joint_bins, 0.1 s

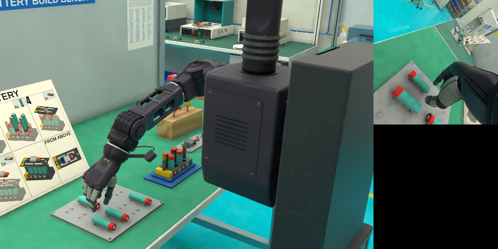R joints 83 23 -107 110 70 -36 -6, 398 88 53, 17 1 -99, -11 99 0, 16, tips 13 19 105, 13 59 105, 6 36 62, -8 34 55, -18 33 50. Torso joints 646. Base. Camera -317 674 605, 58 -74 -35, -78 -62 3

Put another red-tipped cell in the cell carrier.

126 125 128 126 126 128 130 51 128 128 128 128 128 128 128 128 128 128 128 128 128 128 128 128 128 128 128
